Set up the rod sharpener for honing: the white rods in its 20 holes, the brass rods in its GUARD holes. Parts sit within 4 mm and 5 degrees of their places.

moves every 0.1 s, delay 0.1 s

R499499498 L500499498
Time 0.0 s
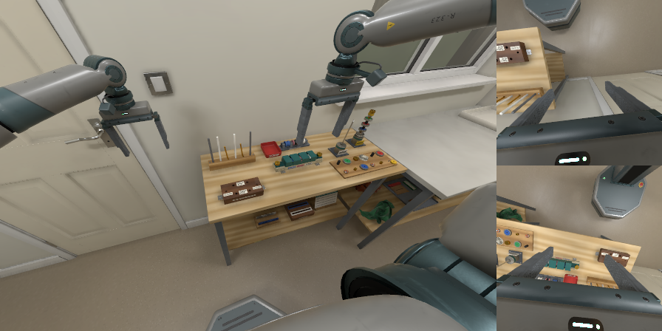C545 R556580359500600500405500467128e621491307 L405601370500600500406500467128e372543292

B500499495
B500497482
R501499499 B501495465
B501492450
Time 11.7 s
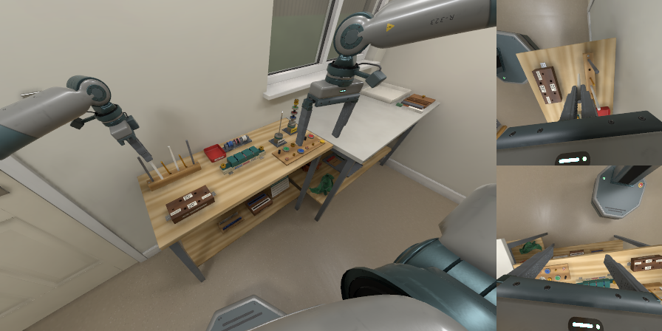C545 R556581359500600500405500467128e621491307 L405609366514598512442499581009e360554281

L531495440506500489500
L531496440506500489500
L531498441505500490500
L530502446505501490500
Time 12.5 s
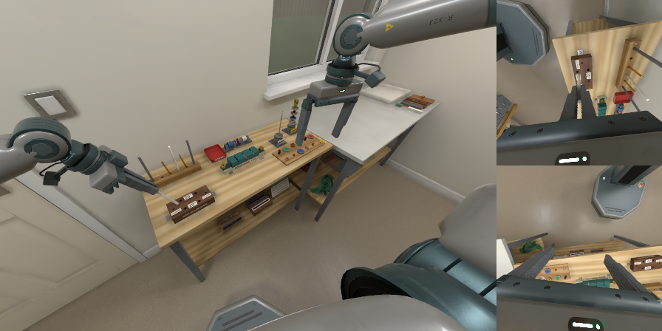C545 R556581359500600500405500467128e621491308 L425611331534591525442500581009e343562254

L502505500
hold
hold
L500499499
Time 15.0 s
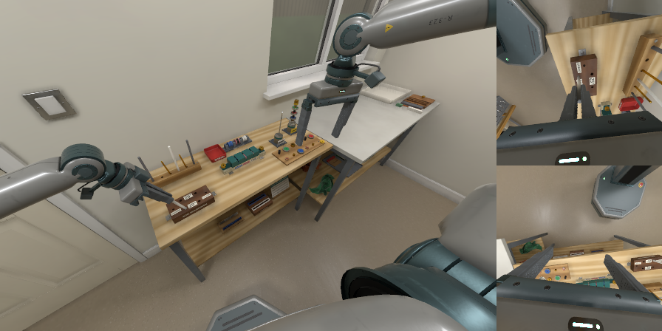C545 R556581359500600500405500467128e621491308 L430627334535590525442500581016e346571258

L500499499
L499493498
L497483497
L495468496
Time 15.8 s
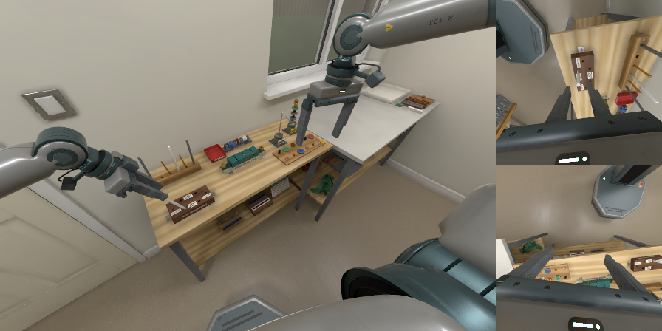C545 R556581359500600500405500467128e621491308 L428613332535590525442500581042e345564256

L470475533498500503500
L469492545497500503500
L471499553497500504500
L479500557497500505500
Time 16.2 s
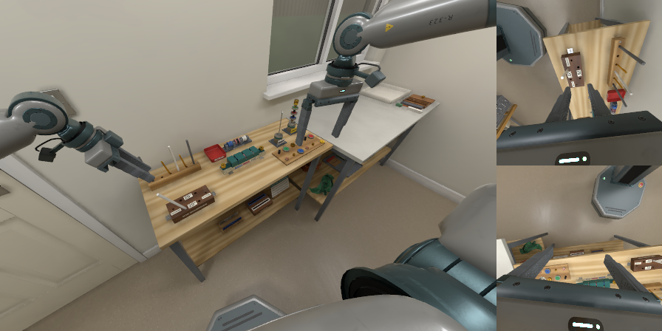C545 R556580359500600500405500467128e621491308 L418602343532592523442500582042e346557261

L487500559497500506500e531490550
L496499560497500507500e539488554
Re498499502 L503497561497499507500e546486556
L507500560497499507500e551488555
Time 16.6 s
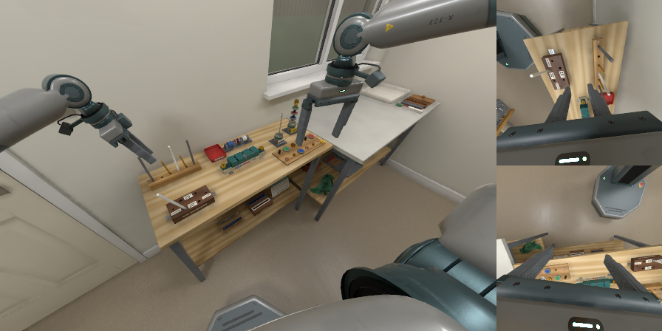C545 R556581359500600500405500467128e621491307 L412602364527595518443501582042e357554277

L508506557497499507500
L507517549498500506500
L505530537499500505500
L502539523500500504500
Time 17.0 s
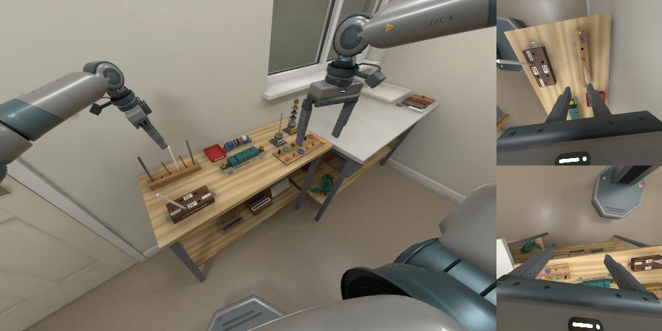C545 R556581359500600500405500467128e621491307 L415604385520597512443501582042e375551296

L501544511
L499542503
L500535500
L499525499
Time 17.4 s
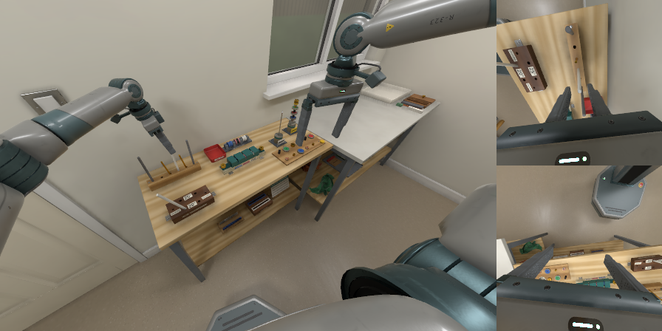C545 R556581359500600500405500467128e621491307 L416619391517598512443500582042e382558301

L500516499e503507502
L500508499
hold
hold
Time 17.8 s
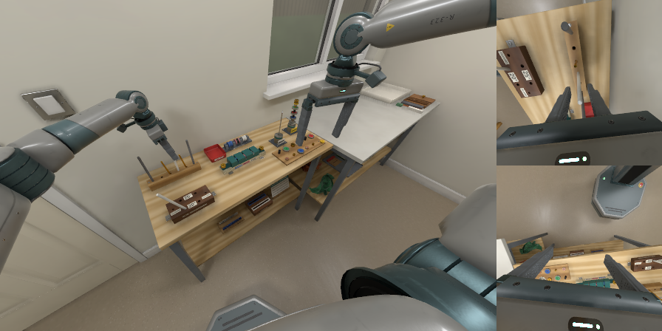C545 R556580359500600500405500467128e621491307 L416626391517598512443500582042e382562300

hold
hold
L499499498500500500460
L500499498500500500460
L500499498500500500462
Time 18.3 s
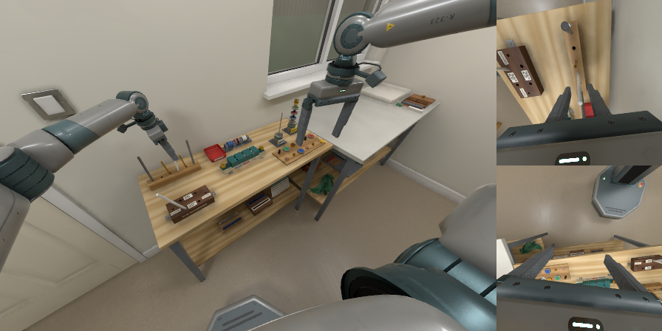C545 R556580359500600500405500467128e621491307 L416626391517598512443499582038e382562300

hold
L500498499
L499492499
L499485499
L499475498
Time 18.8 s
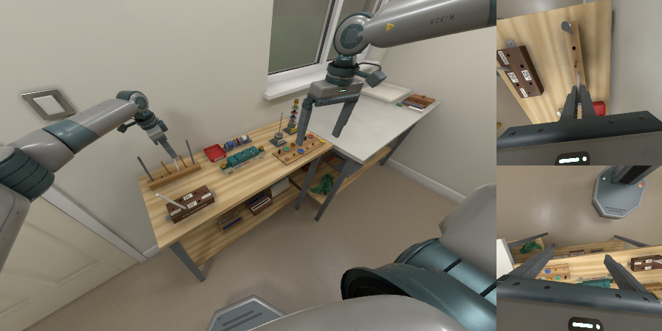C545 R556580359500600500405500467128e621491307 L416626391517598512443500582009e382561300

L502468497
L511465490498500502500
L522468481497500504500
L534478472495500506500e506484503
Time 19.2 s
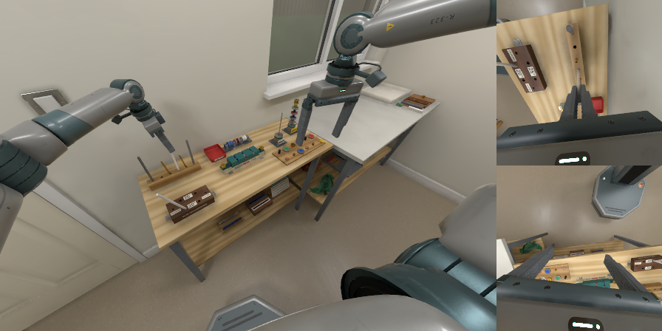C545 R556580359500600500405500467128e621491307 L417616390516598512443500582009e382556301

L541489466494500507500e508487504
L545496464494500507500e513490509
Re498498504 L546497463494499508500e517492510
L547498463493499508500e521494512
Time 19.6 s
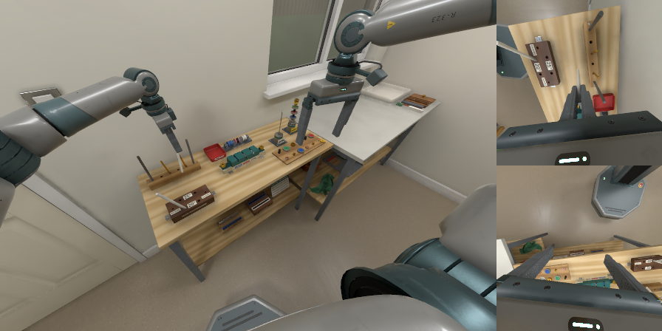C545 R556580359500600500405500467128e621491307 L430610380507600506442499582009e383550302

L546499463493500508500e524494513
L546497463493500507500
L545498463494500508500
L540502464494500507500
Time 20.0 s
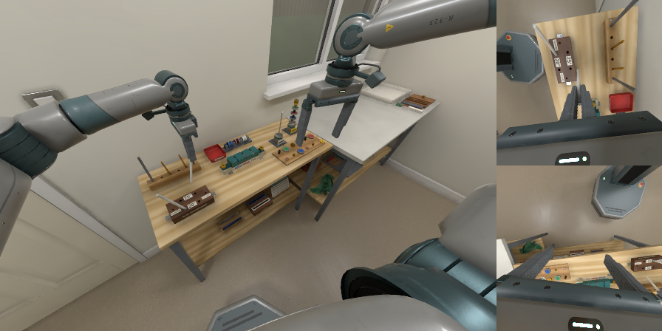C545 R556581359500600500405500467128e621491307 L448610367497600498442500581009e391548306

L533508468495500506500
L518514477496500504500
L506517486
L498514493
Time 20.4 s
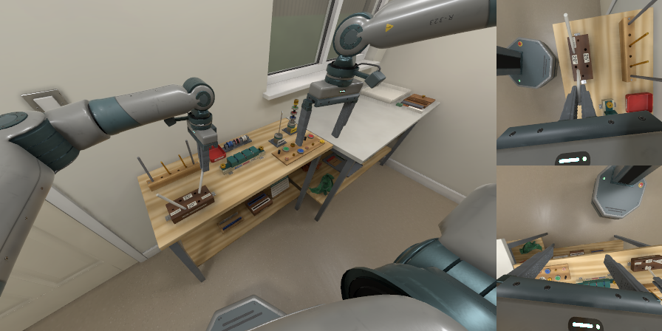C545 R556581359500600500405500467128e620491307 L460613356489599492442500581009e399548310

L497509496
L498503498
hold
hold
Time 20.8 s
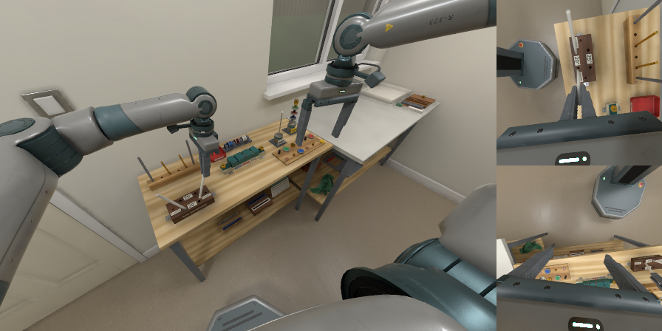C545 R556581359500600500405500467128e621491307 L460617354488599491442500581009e399551310

hold
hold
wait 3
L497506497
L495512496501500500500e497505499
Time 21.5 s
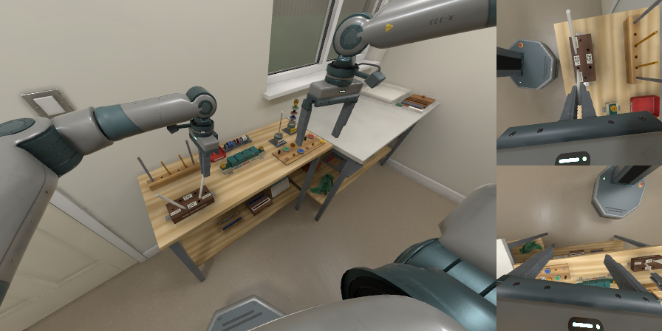C545 R556581359500600500405500467128e620491307 L460617354488599491442500581009e398551310

L495515496
L495512496
L495512496
L495513495
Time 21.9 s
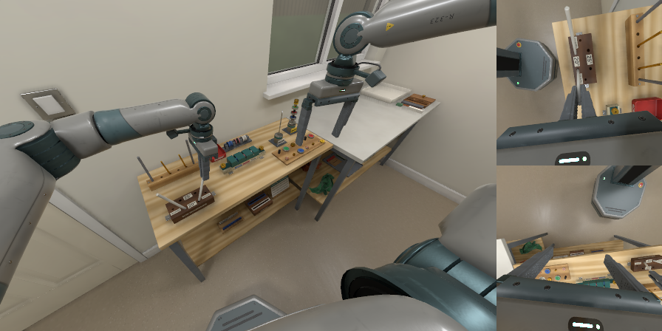C545 R556580359500600500405500467128e620491307 L458621353488599492442500581009e397552309

L495515495
L495514495
L496511496
L497507497
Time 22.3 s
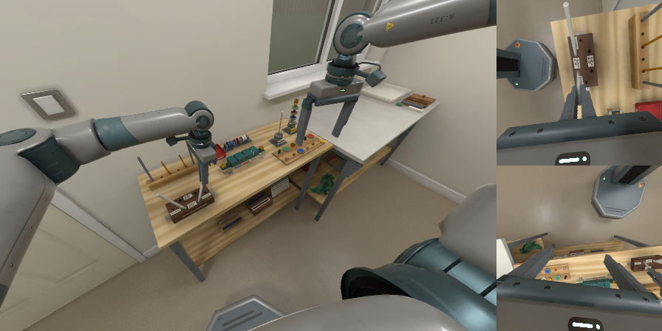C545 R556580359500600500405500467128e620491307 L457627352488599492442500581009e395556308

hold
hold
hold
hold
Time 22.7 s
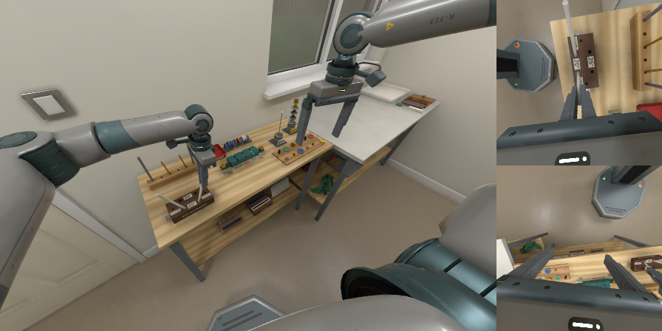C545 R556580359500600500405500467128e620491307 L456628352488599492442500581009e394557308

L498501499500500500533
hold
hold
hold
L501493499
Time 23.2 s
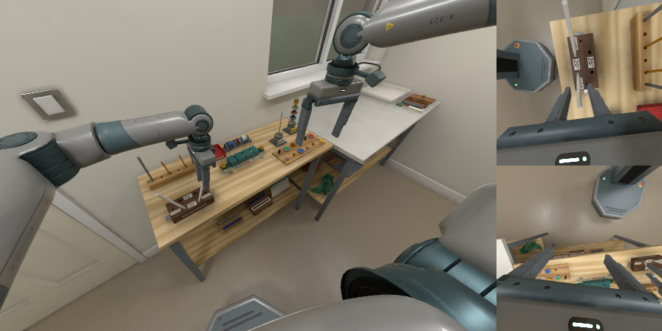C545 R556580359500600500405500467128e620491307 L456629352488599492442500581042e394557308

L503483500
L505468502
L507453504
L504446510500500499500e511468504
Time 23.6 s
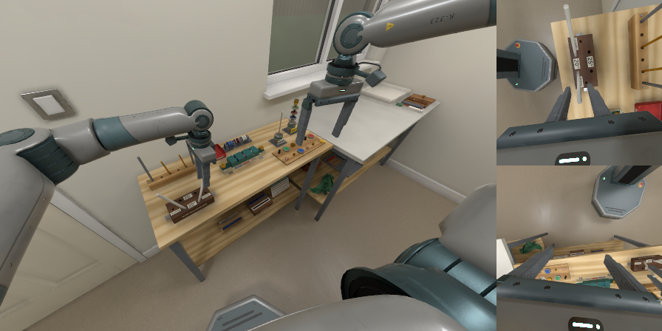C545 R556580359500600500405500467128e620491307 L457624352488599492442500581042e395554308

L499448519501500498500
L488463530503500496500
L477484541504500494500
L467503547505500492500
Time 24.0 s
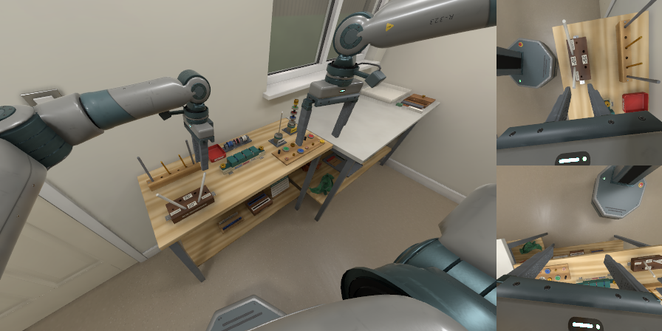C545 R556580359500600500405500467128e620491307 L457606359491599493442500581042e397544309

L462513548506500491500
L459517546507500489500e485516494
L458519543509500488500e482519492
L456520540510500487500
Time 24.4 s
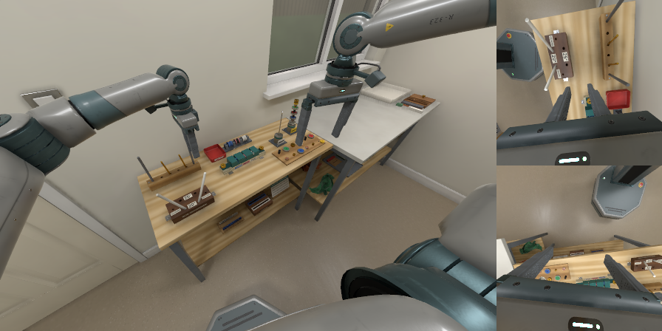C545 R556581359500600500405500467128e620491307 L445609376502600499442502581042e394549307

L455523537510499486500
L457525534510499487500
L462531529509500488500
L472537521507500492500
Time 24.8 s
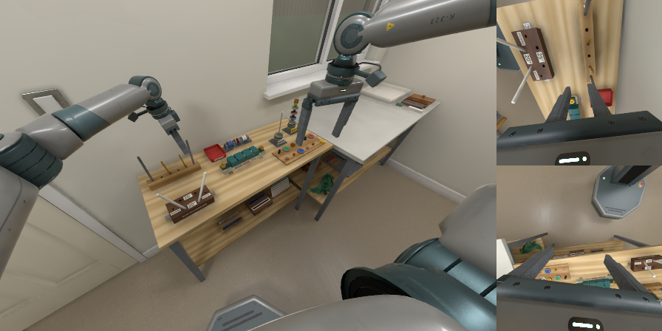C545 R556580359500600500405500467128e621491307 L429617391519598510442503581042e387557304

L485541511
L495540503
L499535499e504518499
L500527499501500500500
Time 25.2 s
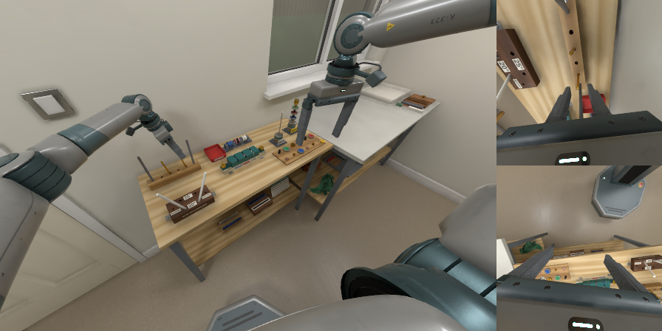C545 R556580359500600500405500467128e621491307 L422631397526595515442503582042e386567303

L499516499
L500509498
hold
hold
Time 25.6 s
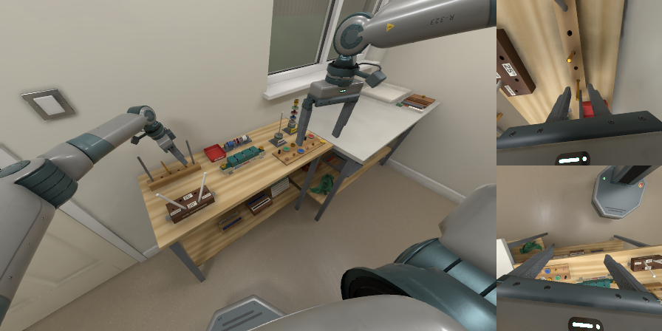C545 R556580359500600500405500467128e621491307 L422639397526595516442503582042e387571302

hold
L499499499500500500460
L499499499500500500460
L499499499500500500472
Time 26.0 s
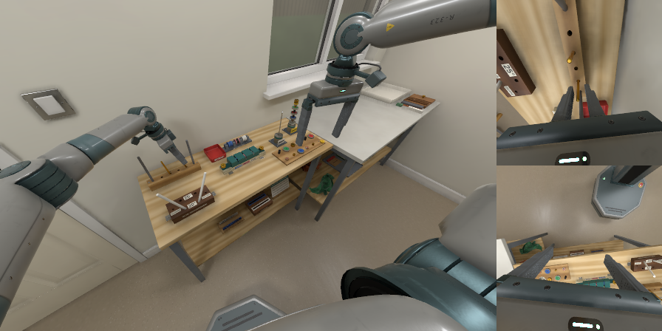C545 R556580359500600500405500467128e621491307 L422639397526595516442502582012e387571302

L500498498
L500497498
L499492498
L499485498
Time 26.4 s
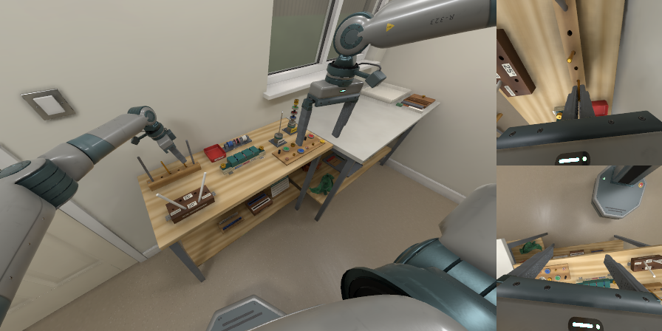C545 R556580359500600500405500467128e621491307 L422639397526595515442503582006e387571302

L499475498
L501468496
L510467490497500504500
L522470483494500508500
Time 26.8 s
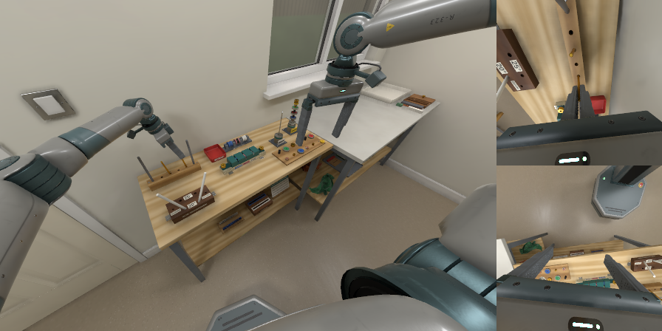C545 R556580359500600500405500467128e621491307 L422630396526595515442502582006e386567302

L535481477492500512500e521477515
L543492473490500515500
L546499471489500517500
L547501471488500517500
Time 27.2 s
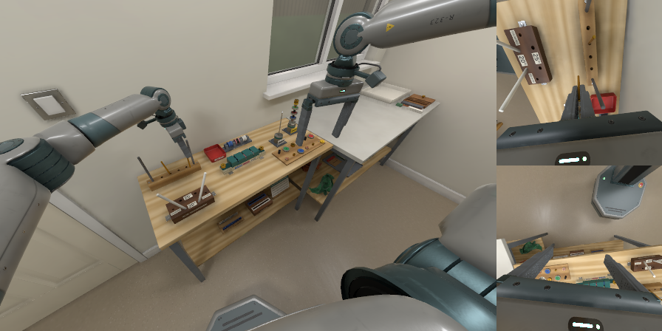C545 R556581359500600500405500467128e621491307 L435624388510599506442502581006e391560306

L546500471488500517500
L547500471488501516500
L547499471489501517500
L546500471489500517500e565495516
